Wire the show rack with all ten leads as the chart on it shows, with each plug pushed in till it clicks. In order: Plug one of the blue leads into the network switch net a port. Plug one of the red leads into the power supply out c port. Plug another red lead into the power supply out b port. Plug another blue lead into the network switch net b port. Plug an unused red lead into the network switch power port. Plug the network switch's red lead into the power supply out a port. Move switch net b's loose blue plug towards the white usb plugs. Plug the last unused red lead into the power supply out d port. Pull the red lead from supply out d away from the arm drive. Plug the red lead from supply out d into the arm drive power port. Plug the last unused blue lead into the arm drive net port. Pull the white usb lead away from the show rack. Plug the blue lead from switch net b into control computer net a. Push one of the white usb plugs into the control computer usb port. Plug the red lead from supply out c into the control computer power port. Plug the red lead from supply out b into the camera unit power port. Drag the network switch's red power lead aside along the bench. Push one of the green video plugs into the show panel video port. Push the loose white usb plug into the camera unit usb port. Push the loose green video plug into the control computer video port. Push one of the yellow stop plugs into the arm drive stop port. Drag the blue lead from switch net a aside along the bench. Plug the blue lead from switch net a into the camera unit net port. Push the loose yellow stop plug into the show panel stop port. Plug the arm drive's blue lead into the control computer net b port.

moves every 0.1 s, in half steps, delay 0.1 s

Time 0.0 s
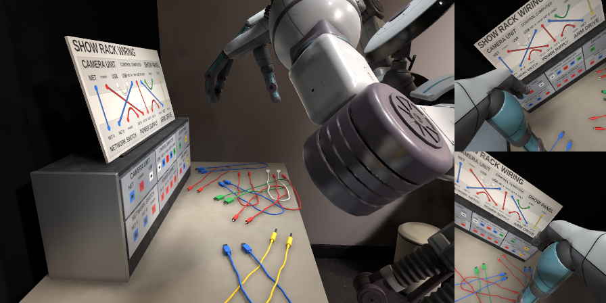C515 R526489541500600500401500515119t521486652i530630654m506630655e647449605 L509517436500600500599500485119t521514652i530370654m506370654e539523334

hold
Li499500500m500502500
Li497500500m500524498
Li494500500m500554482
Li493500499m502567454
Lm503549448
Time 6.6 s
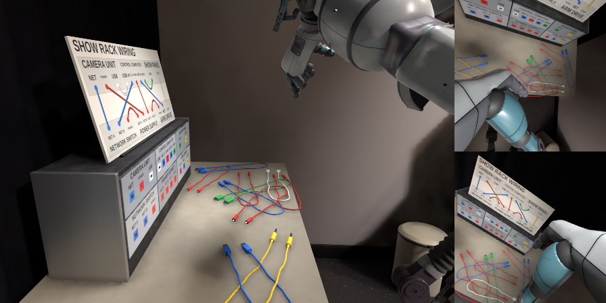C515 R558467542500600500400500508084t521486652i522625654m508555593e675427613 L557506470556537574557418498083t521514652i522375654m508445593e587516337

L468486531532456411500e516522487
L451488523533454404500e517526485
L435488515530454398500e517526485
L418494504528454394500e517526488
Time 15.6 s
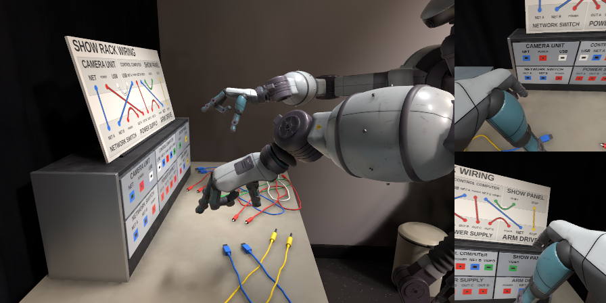C515 R491551546442578478424458549084t521486652i522625654m508555593e618524632 L500580422488588546597500524083t521514652i522375654m508445593e610513320

R511540496471534475500e462470477
R514542498476534476500e465472480
R516534502481534479500e466472478
R518530506485534480500e469470481
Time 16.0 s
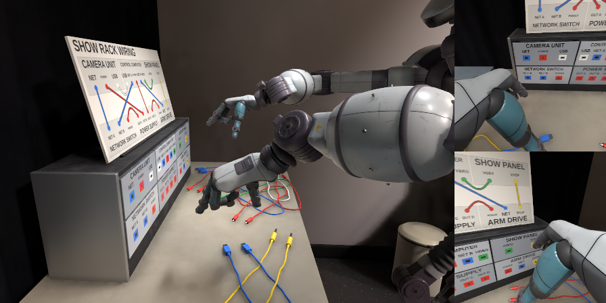C515 R494559545448582475433479572084t521486652i522625654m508555593e613519629 L500580422488588546597500524083t521514652i522375654m508445593e610512320

R518524506488532483500e474470484
R519524508490530484500e475474483
R518520509493528487500e476474481
R517514511496524489500e481476485
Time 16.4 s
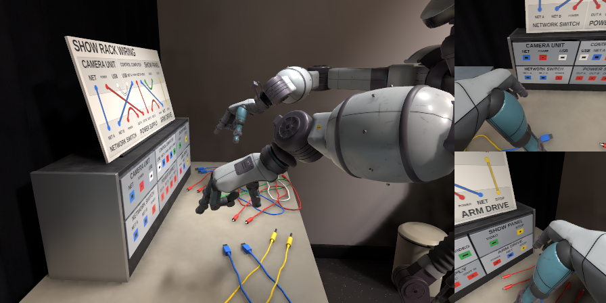C515 R499564547452585479451494587084t521486652i522625654m508555593e608514626 L500580422488588546597500524083t521514652i522375654m508445593e610513320

R517512508497522490500e481480485
R517512508497520490500e484482488
R514506508498518493500e489482491
R511504509499514494500e492488494
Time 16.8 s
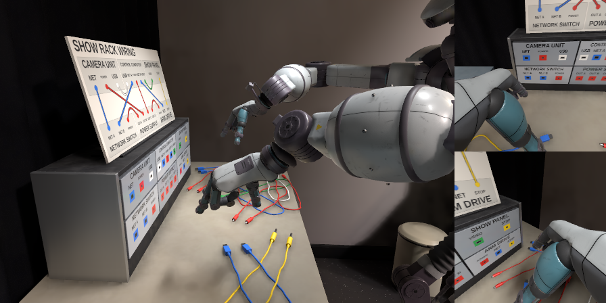C515 R502567550454587484466499594084t521486652i522625654m508555593e605509623 L500580422488588546597500524083t521514652i522375654m508445593e610512320

R508504506501512496500e491490493
R506502505500508497500e492490491
R505502504501506498500e497492498
hold
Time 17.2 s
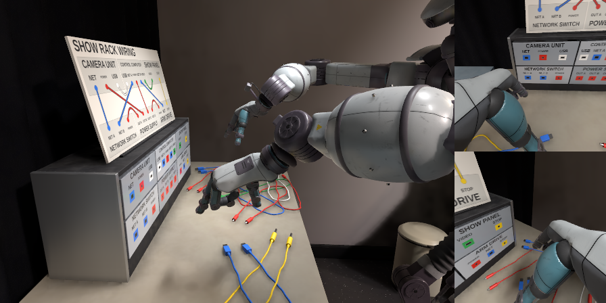C515 R504568551455588487473500596084t521486652i522625654m508555593e603507622 L500580422488588546597500524083t521514652i522375654m508445593e610512320

hold
hold
L500510500t500498500i499502500
L501526498t500495501i499506500
L501550498498500499500t500492501i500508500
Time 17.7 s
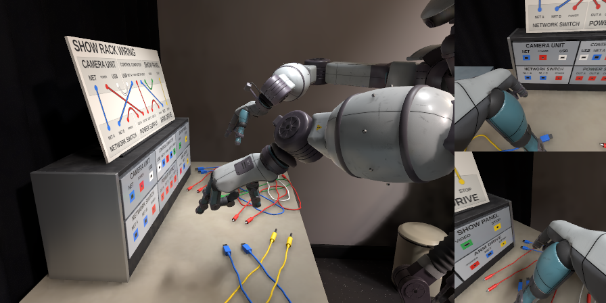C515 R504568551455588488474500597084t521486652i522625654m508555593e603506621 L500581422488588546597500524082t522513652i522376654m508445593e610513320

L501568498t500491501i500507499
L501574498t500490500
L504568498t500489500i500505499e495520503
L503550500t500489500e495514503
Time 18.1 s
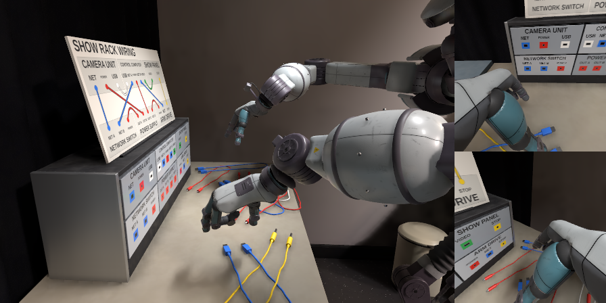C515 R504568551455588488474500597084t521486652i522625654m508555593e603506621 L500594421489589545597500524066t522503653i522387655m508445593e609517321

L501530498500500500500t500494500i500504500e495506503
L501512498t500495500i500505500e500504500
Lt500495500i500505500e500502500
Lt500495500i500504500
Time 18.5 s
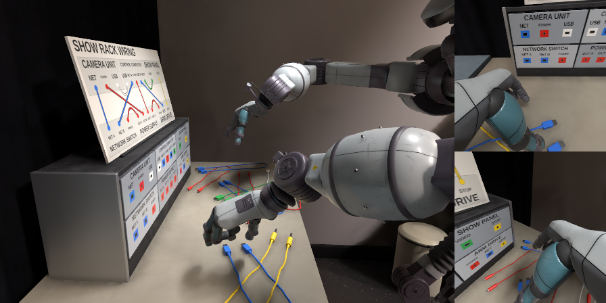C515 R504568551455588488474500597084t521486652i522625654m508555593e603507621 L501602421489589545597500524052t522492653i522393655m508445593e608519321

L500500500t500480499i501518499m500500497
L499500502t500499500i500501500m501500500
L496502505m500500501
L491506511i499491500
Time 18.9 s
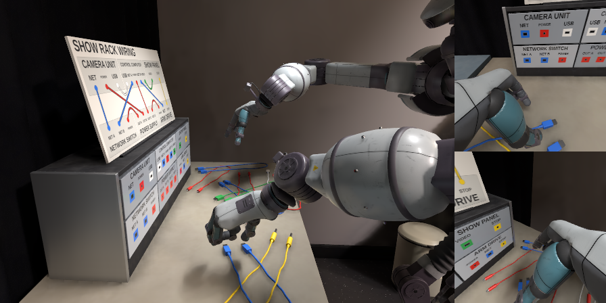C515 R504568551455588488474500597084t521486652i522625654m508555593e603507621 L501602421489589545597500524037t522482653i522402655m509445592e607520322

L482510519502500501500m500500501
L476514527
L474516530503500500500
L472516532504500501500
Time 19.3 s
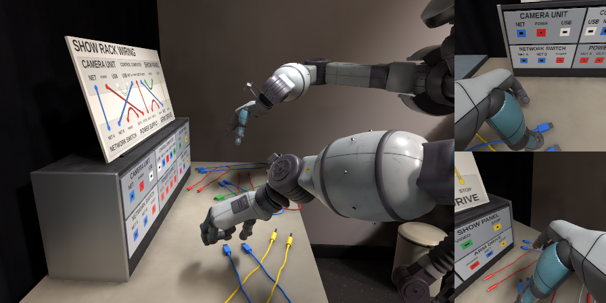C515 R504568551455588488474500597084t521486652i522625654m508555593e603507621 L498604425489588546597500524047t522488653i521396654m509445593e603521324

L472516532
L475518531
L475520529e469510526
L480524525e474512523
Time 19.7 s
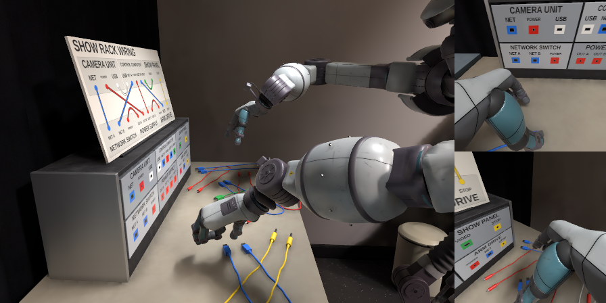C515 R504568551455588488474500597084t521486652i522625654m508555593e603507621 L492607432489587548597499524047t522488653i521396654m509445593e596524330

L496528512e487514513
L514532498e504514498
L529518490e520510485
L540506485e527504478
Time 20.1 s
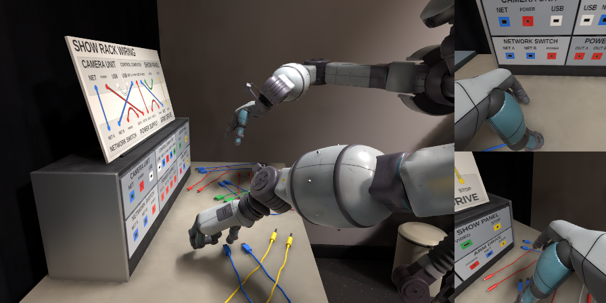C515 R504568551455588488474500597084t521486652i522625654m508555593e603506621 L490613435489587548597499524047t522488653i521396654m509446593e593527333

R501500498 L544500484e533500475
L541500484e531500476
L530500485e524500483
L520502491e513496490
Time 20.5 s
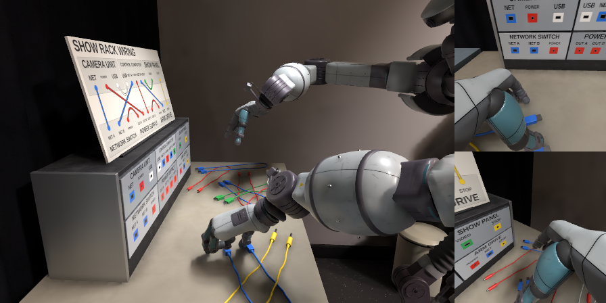C515 R504568551455588488474500597084t521486652i522625654m508555593e603506621 L499614432488587548597500524047t522488653i521396654m509446593e600527328

Le507498495
L503500500
hold
hold
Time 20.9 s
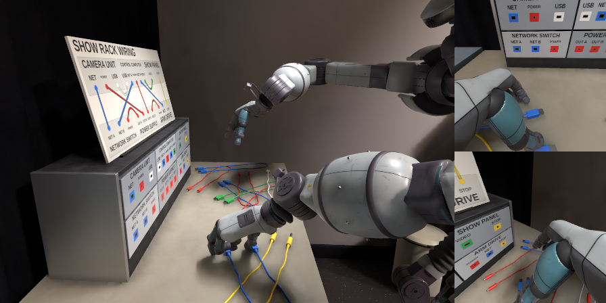C515 R504568551455588488474500597084t521486652i522625654m508555593e603506621 L502614430489587548597500524047t522488653i521396654m509446593e602527326

L497500500t500498497i501503494
L494500501t501494490i502507488
L493500502497500500500t502490483i503509484
L493502502t502491483i502509486
L493504502t501492489i502509492
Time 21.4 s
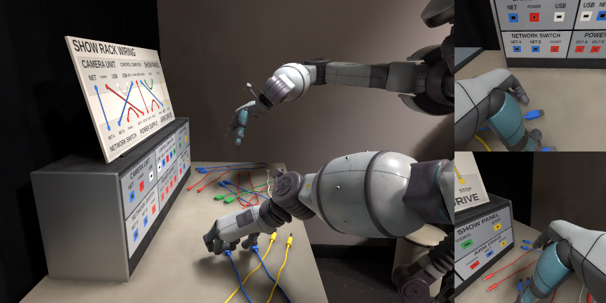C515 R504568551455588488474500597084t521486652i522625654m508555593e603506621 L501614430488588547597500524036t523481644i523404643m509446593e601527326

L493506502t500492496i501505497
L495506503t500496499i501503500
L496508502t500499500i500504500
L497508500i500503500
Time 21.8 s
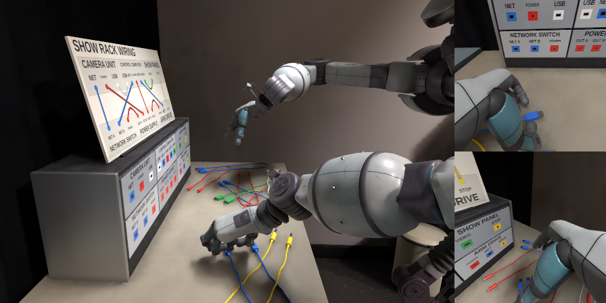C515 R504568551455588488474500597084t521486652i522625654m508555593e603506621 L500615431489588547597500524022t524472634i525412635m509446593e600528328

L498508499t500498500
L500506500t500498499i500502499
L500504500t500492498i501508498m500500497
L500502500t500498500i500500501m499500500
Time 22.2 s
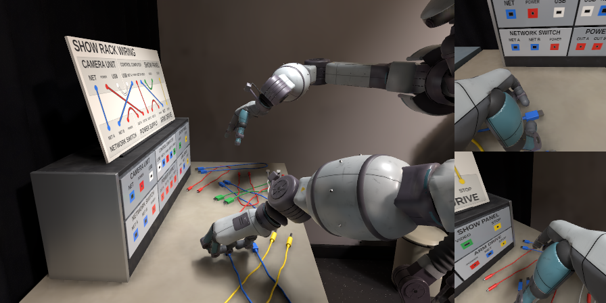C515 R504568551455588488474500597084t521486652i522625654m508555593e603506621 L499617431488588547597500524019t524470633i526416635m509446593e599529328

L500502500t500497500i500502500m500500499
Lt500501501i499496501m500500502
hold
Lm500500501
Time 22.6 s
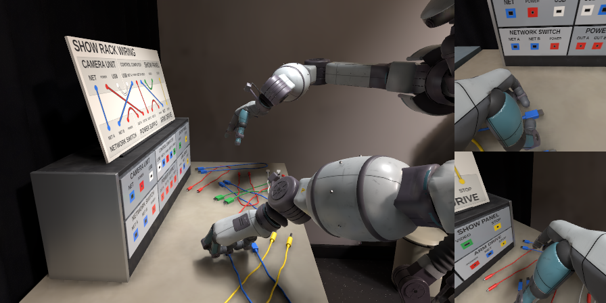C515 R504568551455588488474500597084t521486652i522625654m508555593e603506621 L499617431488588547597500524015t524467633i526417635m508446593e599529328

hold
hold
L500504500
L500508500
L502510501
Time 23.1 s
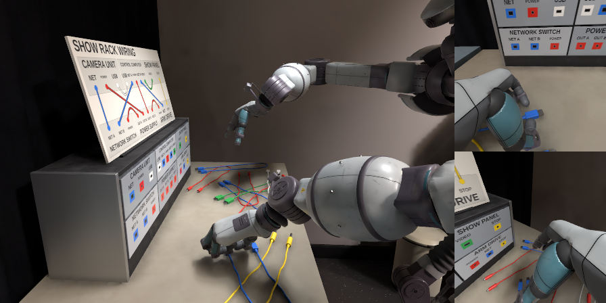C515 R504568551455588488474500597084t521486652i522625654m508555593e603506621 L499617431488588547597500524017t524468633i525416635m508446593e599529328

L502510501
L500510500
L500510500
L500510500
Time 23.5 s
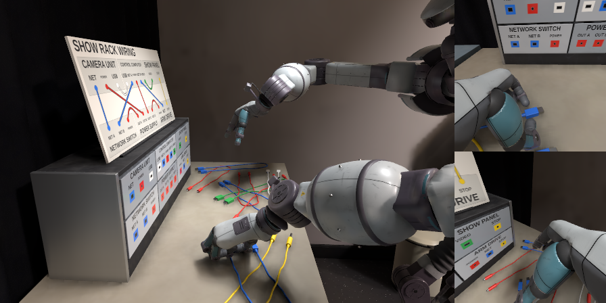C515 R504568551455588488474500597084t521486652i522625654m508555593e603506621 L499619431488588547597500524017t524468633i525416635m508446593e599530328

L500500500
hold
hold
hold
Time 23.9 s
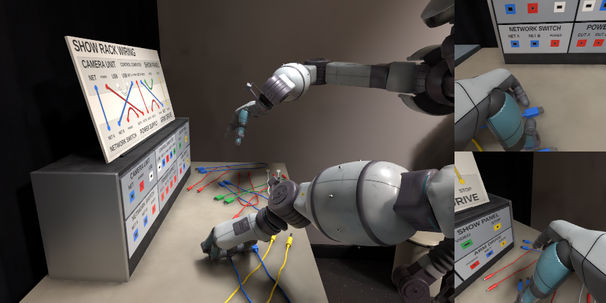C515 R504568551455588488474500597084t521486652i522625654m508555593e603507621 L499620431488588547597500524017t524468633i525416635m508446593e599530328

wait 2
L500502500
Lt500498500i500502500
Lt500495500i501505500
L500502500
Li501505500
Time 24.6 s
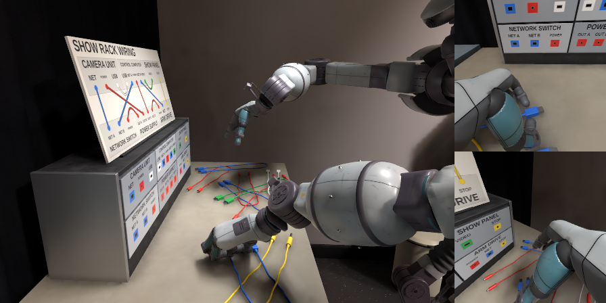C515 R504568551455588488474500597084t521486652i522625654m508555593e603506621 L499620431488588547597500524014t525466633i526418635m508446593e599530328

L500502500i500505500
Lt499499500i500505500
Lt499498500i500505500
Lt499497500i500505500
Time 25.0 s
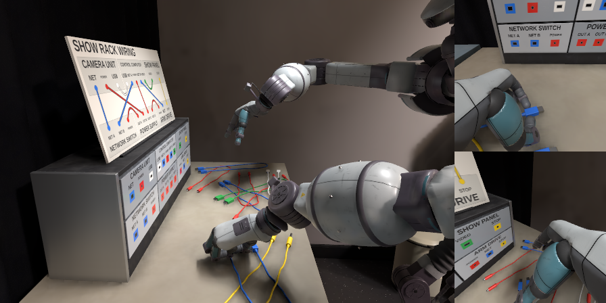C515 R504568551455588488474500597084t521486652i522625654m508555593e603506621 L499620431488588547597500524007t525463633i526424635m508446593e599530328

Lt499497500i500505500
Lt500496500i501505500
Lt500496498i501504497m500500499
Lt502486494i503513492m500500496
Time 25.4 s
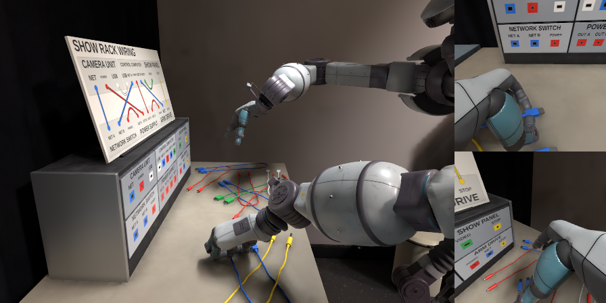C515 R504568551455588488474500597084t521486652i522625654m508555593e603506621 L499620431488588547597500524003t524461633i527429636m508446593e599530328

Lt503477488i505521486
Lt502481491i503518489m500500496
Lt502483493i503517491m500500496
Lt501487495i502513493m500500496
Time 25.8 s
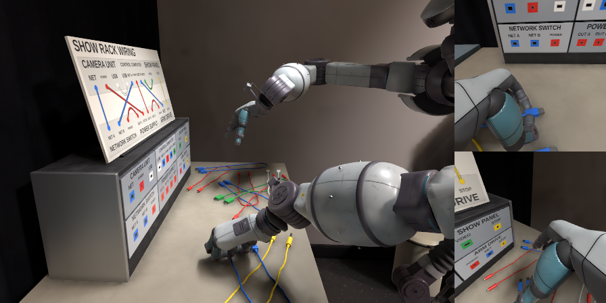C515 R504568551455588488474500597084t521486652i522625654m508555593e603507621 L499620431488588547597500524001t525459632i527429635m508445589e599530328

Lt501489495i501512493m500500496
Lt502486494i503515492m500500496
Lt503483492i504517490m500500496
Lt503480490i504519488m500500496
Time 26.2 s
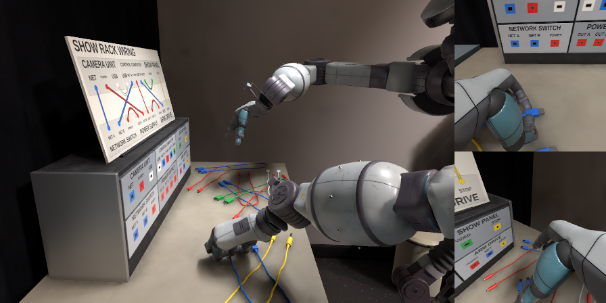C515 R504568551455588488474500597084t521486652i522625654m508555593e603506621 L499620431488588547597500524001t524459633i527429636m509445584e599530328

Lt504477488i505522485m500500496
L500500500t504474486i506525483m500499497
L500496500
L500486500t504476487i505523484
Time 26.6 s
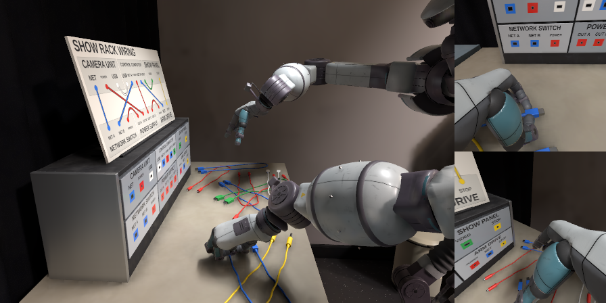C515 R504568551455588488474500597084t521486652i522625654m508555593e603507621 L499620431488588547597500524001t524459633i527429636m509445579e599530328

L500472500502496501500t504480490i505520487m500499498
L497450498503482500500t503484492i504517489m500499497
L491432493501466498500t503488494i503513492e493482502
L471420485500446500500t503487494m501500500e475480516
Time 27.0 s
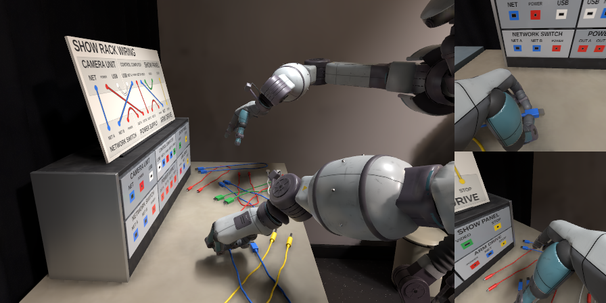C515 R504568551455588488474500597084t521486652i522625654m508555593e603507621 L499614431486587547596500529002t524459633i527429636m509444577e600529327

L449422477498432499500t503484493i504516490m500500502
L431436471498426499500t503482491i503518488
L419454467498424499500t503479490i504520487e425498566
L410472469498424499500t504477488i505522485m500501501e414504585
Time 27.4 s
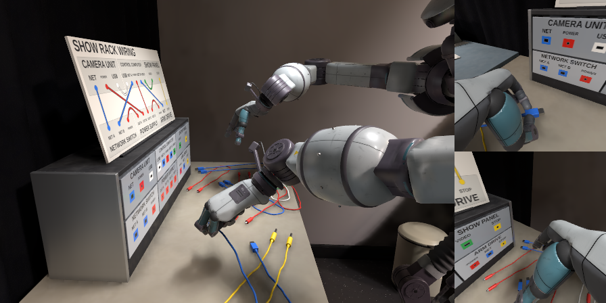C515 R505568551455588488474500597084t521486652i522625654m508555593e603507621 L489598425467587536573499569002t524459633i527429636m509443578e593527333

L403484477498424499500t504474486i505525483e409510602
L407502488497430500500t504475486e411518613
L416516497496440499500i505525482e421520613
L433520503497460500500e444520591
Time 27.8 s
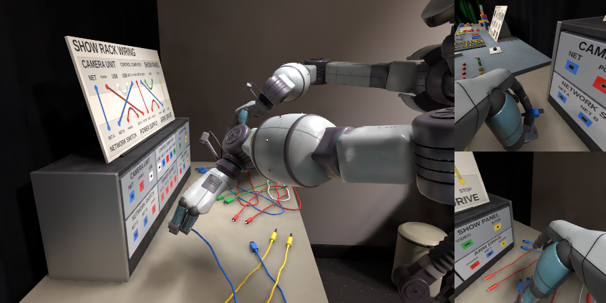C515 R504568551455588488474500597084t521486652i522625654m508555593e603506621 L466595419453587512522498597001t524459633i528429636m509444578e571530358

L452518506497480500500e466512559
L469514501
L480508499
L489504501t504476487i505524483
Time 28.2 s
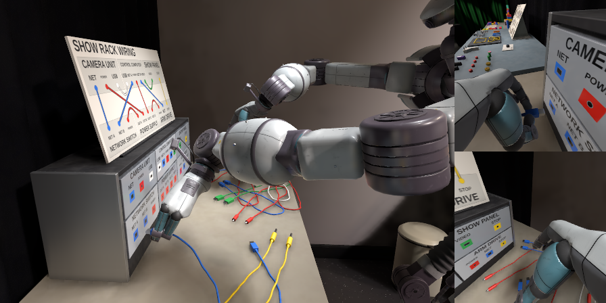C515 R504568551455588488474500597084t521486652i522625654m508555593e603507621 L457599419453588505509499600001t524459633i527429636m509444578e566532366

L493504502t504480489i504520486m500499498
Lt503484492i503517489m500499497
Lt503488495i502513492
Lt503489495i502512492m501500500
